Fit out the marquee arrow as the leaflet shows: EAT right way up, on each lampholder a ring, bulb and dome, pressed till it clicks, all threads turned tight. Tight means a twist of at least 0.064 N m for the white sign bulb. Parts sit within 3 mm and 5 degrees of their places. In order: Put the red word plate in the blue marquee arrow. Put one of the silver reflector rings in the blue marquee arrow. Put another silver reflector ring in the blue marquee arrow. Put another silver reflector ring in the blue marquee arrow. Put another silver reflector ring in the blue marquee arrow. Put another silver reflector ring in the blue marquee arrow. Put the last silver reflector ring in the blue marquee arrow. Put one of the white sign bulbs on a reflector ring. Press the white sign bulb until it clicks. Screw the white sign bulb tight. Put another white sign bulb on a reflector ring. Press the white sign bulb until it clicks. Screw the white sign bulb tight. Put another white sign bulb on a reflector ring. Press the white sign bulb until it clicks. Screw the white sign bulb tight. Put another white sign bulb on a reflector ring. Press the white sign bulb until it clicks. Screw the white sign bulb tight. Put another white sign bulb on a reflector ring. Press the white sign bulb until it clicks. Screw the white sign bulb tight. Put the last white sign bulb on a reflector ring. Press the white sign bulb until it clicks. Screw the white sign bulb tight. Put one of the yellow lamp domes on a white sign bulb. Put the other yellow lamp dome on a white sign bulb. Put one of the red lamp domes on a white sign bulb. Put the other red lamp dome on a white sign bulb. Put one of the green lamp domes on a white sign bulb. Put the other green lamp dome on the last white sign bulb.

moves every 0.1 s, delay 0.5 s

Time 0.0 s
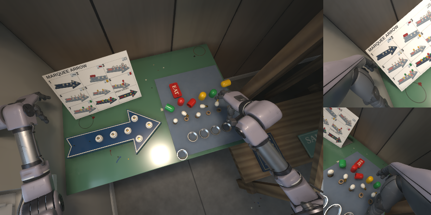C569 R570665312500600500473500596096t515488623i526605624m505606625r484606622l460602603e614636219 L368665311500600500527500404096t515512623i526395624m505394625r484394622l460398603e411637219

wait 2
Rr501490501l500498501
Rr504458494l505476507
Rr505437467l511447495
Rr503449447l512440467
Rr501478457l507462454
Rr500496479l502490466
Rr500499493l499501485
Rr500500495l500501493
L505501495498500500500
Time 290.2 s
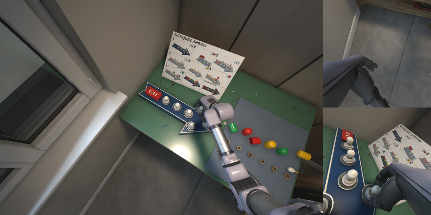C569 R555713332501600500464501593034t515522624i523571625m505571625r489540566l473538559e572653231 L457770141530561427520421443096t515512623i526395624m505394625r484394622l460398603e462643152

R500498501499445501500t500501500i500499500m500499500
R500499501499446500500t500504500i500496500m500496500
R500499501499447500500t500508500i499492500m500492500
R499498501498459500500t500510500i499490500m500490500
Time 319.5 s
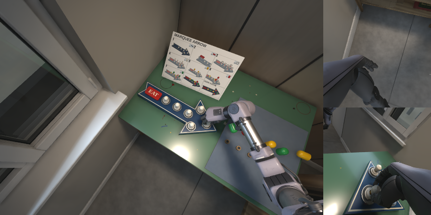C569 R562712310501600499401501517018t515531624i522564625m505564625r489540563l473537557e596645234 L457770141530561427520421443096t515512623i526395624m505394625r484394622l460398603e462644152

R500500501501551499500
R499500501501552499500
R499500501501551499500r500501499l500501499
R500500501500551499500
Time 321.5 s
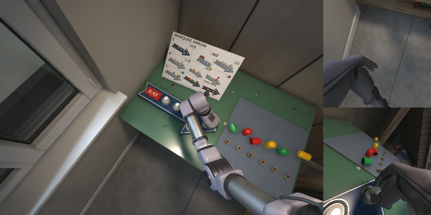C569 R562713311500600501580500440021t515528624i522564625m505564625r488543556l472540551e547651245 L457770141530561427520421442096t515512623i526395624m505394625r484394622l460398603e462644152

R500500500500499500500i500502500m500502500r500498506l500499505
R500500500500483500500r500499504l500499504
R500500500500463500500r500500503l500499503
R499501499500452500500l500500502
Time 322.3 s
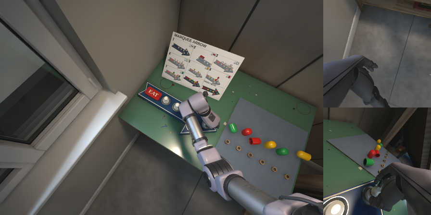C569 R562712311500600500589500454033t515523624i523571625m505571625r489540564l473538558e547651244 L457770141530561427520421442096t515512623i526395624m505394625r484394622l460398603e462644152

R500500499501449500500
R500499500501449500500
R500499500501450501500
R500499499501450501500
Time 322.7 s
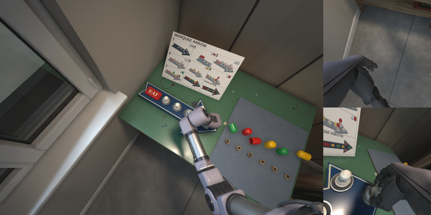C569 R562713311499600499596501527034t515523624i523571625m505571625r489540566l473538559e548654226 L456770141530561427520421442096t515512623i526395624m505394625r484394622l460398603e462644152

R501499499501449501500
R501499499501449501500
R501499500501449501500
R500499500500450501500
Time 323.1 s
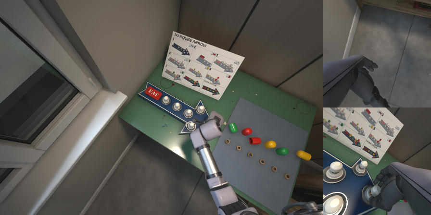C569 R562713311500600499552501586034t515523624i523571625m505571625r489540566l473538559e557654211 L456770141530561427520421443096t515512623i526395624m505394625r484394622l460398603e462643152

R500499500500449501500
R500499501500449501500
R501499500499449501500
R501499500499449501500
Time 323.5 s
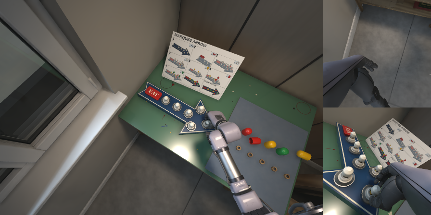C569 R562713310501600500479501598034t515523624i523571625m505571625r489540566l473538559e576651207 L457770141530561427520421442096t515512623i526395624m505394625r484394622l460398603e462643152

R501499501499449502500
R500499501499449502500t500503500i500497500m500496500
R500498501499448501500t500507500i499493500m500492500
R499499501499449500500t500510500i499490500m500490500
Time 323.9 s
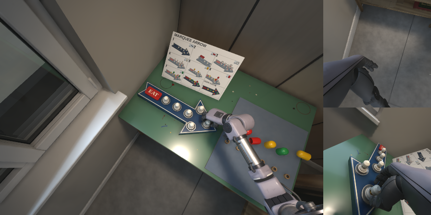C569 R562713310502600500418501558034t515523624i523571625m505571625r489540566l473538559e594646218 L457770141531561427520421442096t515512623i526395624m505394625r484394622l460398603e462643152

R499499501499452500500t500502500i500499500m500499500
R500499500499482500500t500506498i500499499m500498498r500500498l500500498
R500500499499522499500t501512496i500496498m500496497r500500497
R501501498499544499500t501514495i500494498l500500497
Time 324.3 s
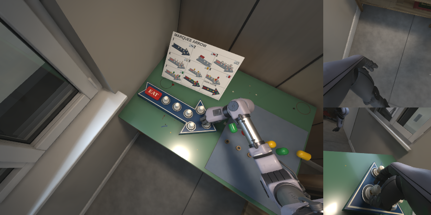C569 R563713310500600501401500486030t515524624i523570625m505569625r489540566l473538559e594645237 L457770141530561427520421442096t515512623i526395624m505394625r484394622l460398603e462643152

R500500498500550500500t502513496i499493498m500494498r500500497
R499500498500551501500r500500497l500500498
R499500498500552501500l500500498
R499500499501552501500t503513497r500500497l500500498
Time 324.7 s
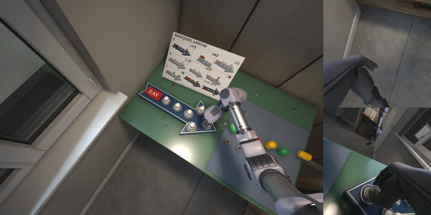C569 R562712311500600501415500448020t515530624i522566625m505564624r489540565l473538558e583647249 L456770141530561427520421442096t515512623i526395624m505394625r484394622l460398603e462644152

R498500499501551501500l500501498
R498500499501551500500
R498501499501551500500i499493498m500494498r500501498l500501498
R498501500501550500500
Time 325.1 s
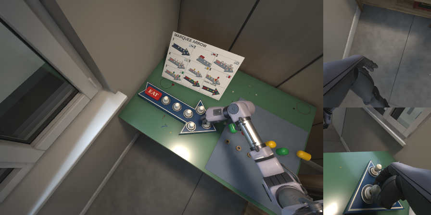C569 R562713310501600499402501518018t514531623i522565624m505563624r489540561l473538556e595645234 L457770141530561427520421442096t515512623i526395624m505394625r484394622l460398603e462644152

R498500500501551500500t502514496i499492499r500501498l500501498
R498500501501552499500
R498501501501552499500
R498501501501551499500r500502499
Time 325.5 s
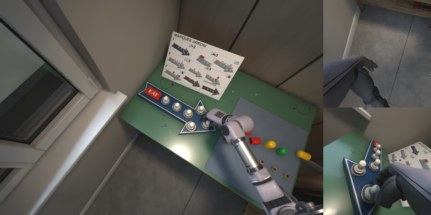C569 R562713310500600499441501581018t515531624i522565624m505563624r489540558l473539553e592647216 L457770141530561427520421443096t515512623i526395624m505394625r484394622l460398603e462644152

R499501501500551499500
R499501502500551499500
R499501502500552499500
R500500502500551499500t504515496l500501500
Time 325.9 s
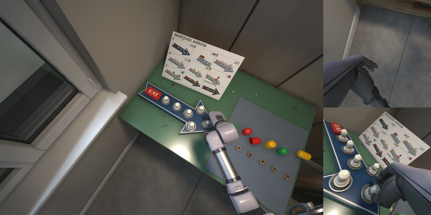C569 R562713310499600499513501599017t515531624i522564625m505563624r488541556l472540551e573652207 L457770141530561427520421443096t515512623i526395624m505394625r484394622l460398603e462643152

R500500502500550499500
R500501502499551499500
R501501502499551500500t503513496i500495498m500496499
R501500502499551500500t501506499i500498500m500498500
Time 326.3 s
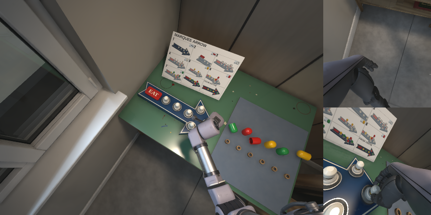C569 R562713310499600500577501564017t514531624i522564625m505562624r488543555l472540551e555654212 L456770141530561427520421442096t515512623i526395624m505394625r484394622l460398603e462644152

R501500501499550499500t500499500i500501500m500501500
R502500501499534499500
Rt501499500i500501500
Ri500501500m500501500
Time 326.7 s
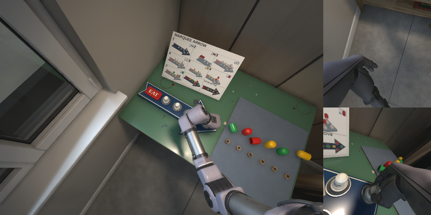C569 R562713310499600500600501495017t515530624i522564625m505562624r488543555l472541551e547654229 L456770141530561427520421442096t515512623i526395624m505394625r484394622l460398603e462643152

Rt501498500i500503500m500502500
R500500501500501500500t500495500i501506500m500506500r500499502l500499502
R500500500t501494500m500506501r500498506l501498505
Rt500496500r500497506l501498506
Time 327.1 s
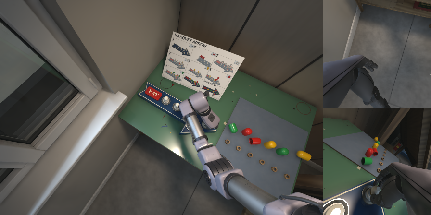C569 R562713311500600501580500440021t514528624i522565625m505564624r488543555l472541551e547651245 L457770141530561427520421442096t515512623i526395624m505394625r484394622l460398603e462644152

R500500500500498500500r500498507l500498505
R500500500500482500500r500499505l500499503
R499500500500462500500l500500502
R499501498500450500500m500501500r500500502
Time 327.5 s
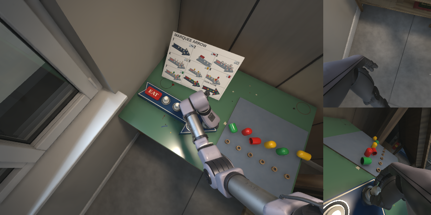C569 R562713311500600500580500439028t514525624i522569625m505568624r488543557l472540552e547651247 L457770141530561427520421442096t515512623i526395624m505394625r484394622l460398603e462643152

R499501499500447500500l500500501
R500500500501447500500
R499500499501448500500
R500500498501446500500
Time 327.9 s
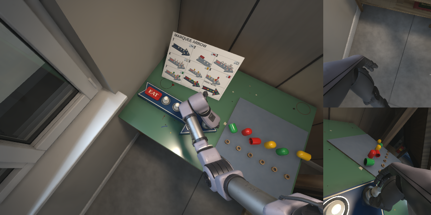C569 R562713311500600500589500455034t515522624i523571625m505571625r489540565l473538558e547651244 L457770141530561427520421442096t515512623i526395624m505394625r484394622l460398603e462644152

R500500499501447500500
R500499499501447500500
R500499499501446500500
R501500499501447501500
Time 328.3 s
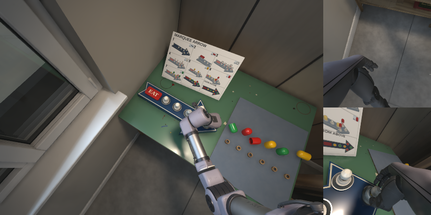C569 R562713311499600499595501530034t515522624i523571625m505572625r489540566l473538559e548654226 L456770141530561427520421442096t515512623i526395624m505394625r484394622l460398603e462644152

R501499500501446501500
R501499500501446501500
R500499500500447501500
R500499500500446501500
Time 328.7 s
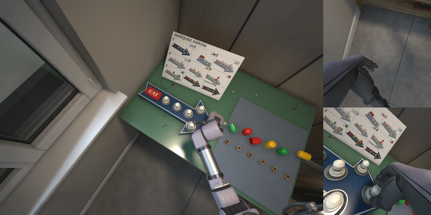C569 R562713310500600499547501588034t515522624i523571625m505572625r489540566l473538559e558654210 L457770141530561427520421443096t515512623i526395624m505394625r484394622l460398603e462643152

R501499501500447502500
R501499500499446502500
R501498500499447501500
R500499501499447501500
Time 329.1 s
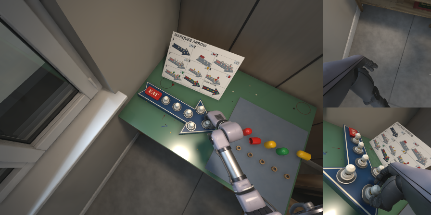C569 R562713310501600500470501595034t515522624i523571625m505572625r489540566l473538559e578651208 L456770141530561427520421442096t515512623i526395624m505394625r484394622l460398603e462643152

R500499501499447501500t500501500i500499500m500499500
R500499501499446501500t500505500i500496500m500496500
R500499501499447501500t500508500i499492500m500492500
R500499501499447500500t500510500i500495500
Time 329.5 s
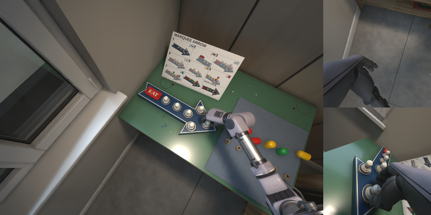C569 R562713310501600500411501546034t515522624i523571625m505572625r489540566l473538559e596646221 L457770141531561427520421442096t515512623i526395624m505394625r484394622l460398603e462643152

R499499500499449500500t500504500i500495500m500495500
R499499500498483499500t500504500i500499500m500501500
R500500499498524499500t501506498i500496499m500496499
R502501498499547499500t502517494i499492497m500492496r500500497l500500498
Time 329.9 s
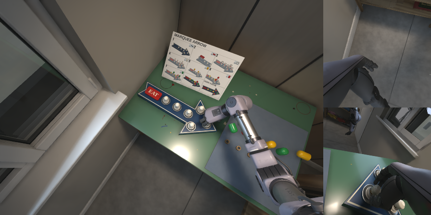C569 R563713310501600501405501470029t515525624i522569625m505569625r489540566l473538559e591646241 L457770141530561427520421442096t515512623i526395624m505394625r484394622l460398603e462643152

R500500498500553500500t503523491i499488496m500488495
R500500499500554501500i499487496r500500497l500500497
R500500499501555501500t504524491r500500497
R499500499501555501500i499487496m500489495l500500498
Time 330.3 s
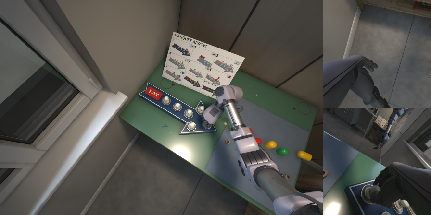C569 R562713311500600500425500434020t514529625i522565626m505565625r489540566l473538559e578647253 L456770141530561427520421442096t515512623i526395624m505394625r484394622l460398603e462644152

R499500499501553501500r500500497l500500498
R499500500501554500500t504523492m500489496r500500497l500500498
R499500500501553500500
R499499500501555500500t503521492i499488496m500490496r500501497l500501498
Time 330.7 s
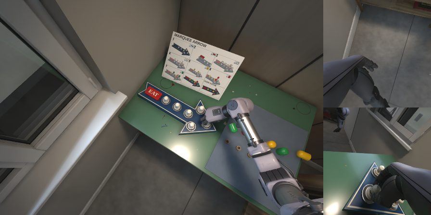C569 R562713310501600499400501505016t514532624i522564625m505563625r489540563l473538557e593646238 L457770141530561427520421443096t515512623i526395624m505394625r484394622l460398603e462643152

R499500501501555499500
R499500501501554499500t503519493i499489497m500491496l500501498
R499499501501554499500m500492497r500501499
R499500502500553499500r500502499l500501499
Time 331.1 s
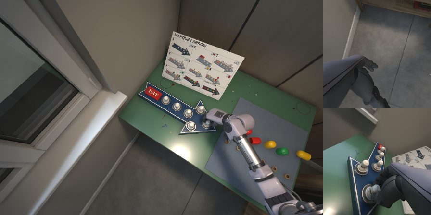C569 R562713310500600499433501574016t515532624i522564625m505563625r489540559l473538554e594646219 L457770141530561427520421443096t515512623i526395624m505394625r484394622l460398603e462643152

R499500502500553498500l500501499
R500500502500554498500
R500499502500554499500
R501499501500555499500t505519494i499492497
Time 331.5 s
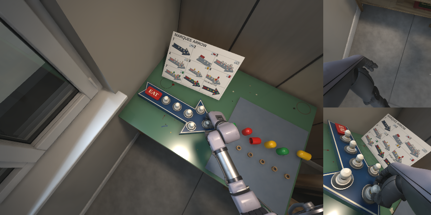C569 R562713310499600499507501600017t515532624i522564625m505563625r488541557l473539552e574651207 L456770141530561427520421443096t515512623i526395624m505394625r484394622l460398603e462643152

R501499501500555499500t508519494l500501500
R501499502499555499500t510518494m500493497
R500499503499554499500t509516496i499493498m500496499
R500498505499541499500t504506499i500497499m500501500
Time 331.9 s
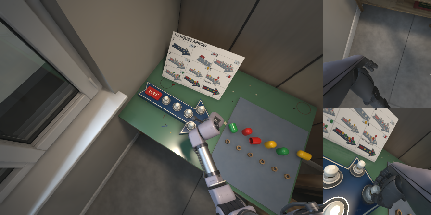C569 R562714310499600500576501565017t511531624i522563625m505563625r488543556l472540551e556654212 L456770141530561427520421442096t515512623i526395624m505394625r484394622l460398603e462644152

R501497506500524499500t501498501i500500501m500503501l500499500
R501498505500512499500t501496501i500501500m500504501
R501498504500505500500t503496501m500503501
Rt502498500m500503500
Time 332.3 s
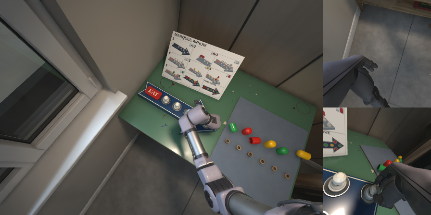C570 R562714310499600500600501491012t509533623i522563625m505558623r488543556l472541551e547654229 L456770140530561427520421443096t515512623i526395624m505394625r484394622l460398603e462643152

Rt501497500i500502500m500503500
Rt502494500i501506500m500507500r500499502l500499502
Rt505492500m500507501r500499505l500499504
Rt505495501m500506501r500499505l501498505
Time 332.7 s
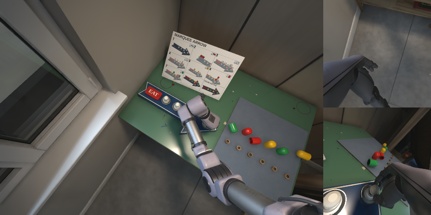C569 R562713310500600500592500460017t507531623i522565625m505561624r488543556l472540551e546652240 L456770141530561427520421442096t515512623i526395624m505394625r484394622l460398603e462643152

Rr500499505l500499505
R500497500t502500500r500499505l500499504
R500490500r500499504l500500503
R503482499500499500500t501500500r500499503
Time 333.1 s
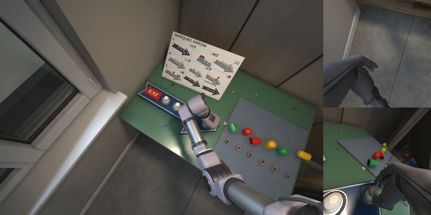C569 R562713311500600501591500460027t510526624i522569625m505567624r488542557l473539552e546652241 L457770141530561427520421442096t515512623i526395624m505394625r484394622l460398603e462644152

R509475497500497500500
R520474493499494500500t500497500i500504500m500504500
R533480488499491500500t500493500i501507500m500507500
R544487485500488500500t500492500i501508500m500509500
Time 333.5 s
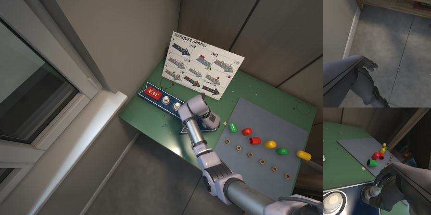C569 R562712311500600500591500460034t514522624i523571625m505571625r489541564l473537558e546652241 L457770141530561427520421442096t515512623i526395624m505394625r484394622l460398603e462644152

R550491482500486500500m500506500
R551495482500485499500
R551499482500485499500
R551502482500486500500
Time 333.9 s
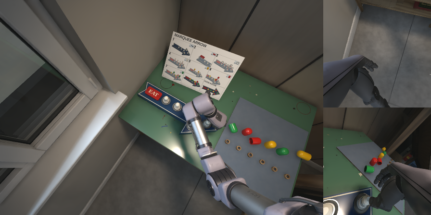C569 R568702309500600500594500465037t515521624i523573625m505573625r489540566l473538559e550653237 L456770141530561427520421442096t515512623i526395624m505394625r484394622l460398603e462644152

R553503482500485500500
R552504482500485500500
R552505482500486500500
R551506482500486500500
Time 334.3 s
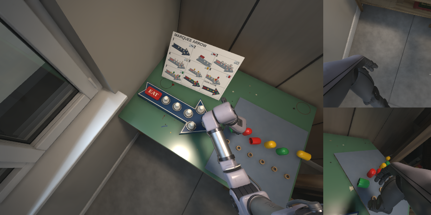C569 R589699301500600500599500486051t515514624i523580625m505580625r489540566l473538559e569654225 L457770141531561427520421443096t515512623i526395624m505394625r484394622l460398603e462643152

R551508482500485500500
R550511482501485500500
R550514482501486500500
R547516483500487500500
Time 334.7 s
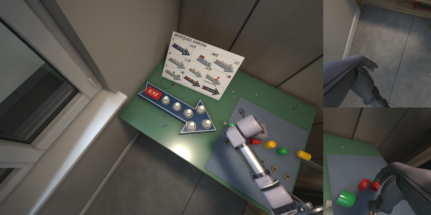C569 R612701294500600500600500508051t515514624i523580625m505580625r489540566l473538559e597644212 L457770141530561427520421443096t515512623i526395624m505394625r484394622l460398603e462644152

R544517485500488500500
R535516488500490500500
R521512492501494500500
R510508496501497500500
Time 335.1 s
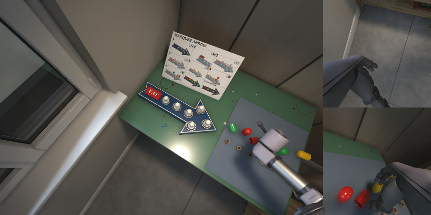C569 R634705286500600500595500530051t515514624i523580625m505580625r489540566l473538559e623622206 L457770141531561427520421443096t515512623i526395624m505394625r484394622l460398603e462644152

R504505498
R501503500
hold
hold
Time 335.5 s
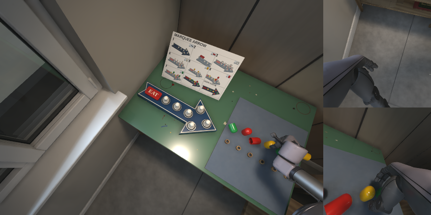C569 R651712280500600499589500545051t515514624i523580625m505580625r489540566l473538559e631611206 L457770141531561427520421442096t515512623i526395624m505394625r484394622l460398603e462643152

hold
R499507502
R498514504
R497520504
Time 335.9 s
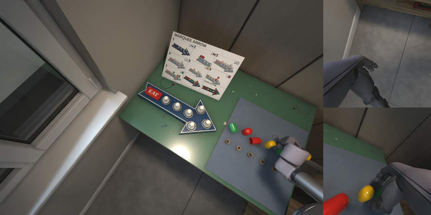C569 R652714279500600500589500546051t515514624i523580625m505580625r489540566l473538559e630612205 L457770141530561427520421442096t515512623i526395624m505394625r484394622l460398603e462644152

R497520504t500503500i500499500m500498500
R498516503t500506500i500495500m500495500
R498510503t500509500i499492500m500492500
Rt500511500i499490500m500490500
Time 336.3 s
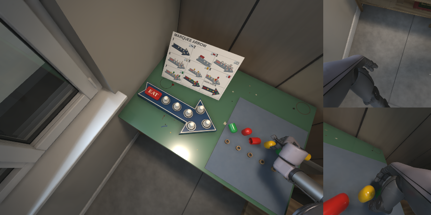C569 R652716280500600500589500546051t515514624i523580625m505580625r489540566l473538559e629614205 L457770141530561427520421442096t515512623i526395624m505394625r484394622l460398603e462643152

R500501500t500510500i499490500m500489500
R501500499499500500500t501507499i500498500m500497499
Rt502520494i500494498m500492496r500500497l500500498
Rt504533488i499488496m500487494
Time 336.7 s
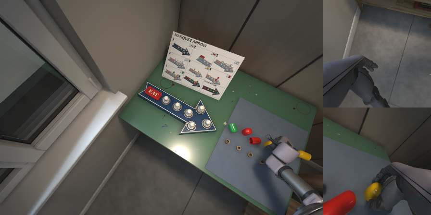C569 R651723282500600500589500546044t515517624i523577625m505577625r489540566l473538559e621624205 L456770141530561427520421442096t515512623i526395624m505394625r484394622l460398603e462643152

Rt503531489i499486496m500485494r500500497l500500497
R500499501t503531489i499482496m500481494r500500497
R500492501i499482495m500481493l500500498
R499483501500499500500r500500497l500500498
